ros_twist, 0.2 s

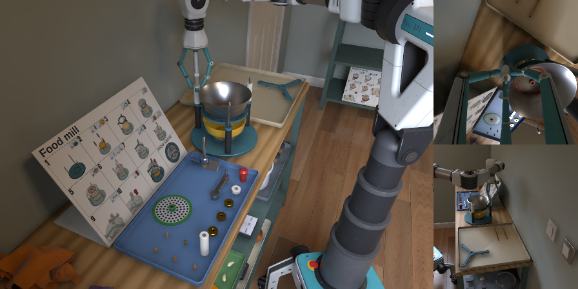R 510 -399 188, 0 0 -100, -85 53 0, 25, tips 0 -20 199, 16 9 199, -16 9 199. Base. Camera 574 624 717, -11 -79 -61, -99 13 1

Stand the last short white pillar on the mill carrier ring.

twist: {linear: {x: 0.000, y: 0.000, z: 0.000}, angular: {x: 0.00, y: 0.00, z: 0.00}}
gripper: {position: 0.031}
thumb: {thumb_x: 0.000, thumb_y: -0.006, thumb_z: 0.000}
index: {index_x: 0.008, index_y: 0.001, index_z: 0.003}
middle: {middle_x: -0.009, middle_y: 0.002, middle_z: 0.004}
cmd_vel: {linear: {x: 0.000, y: 0.000}, angular: {z: 0.00}}
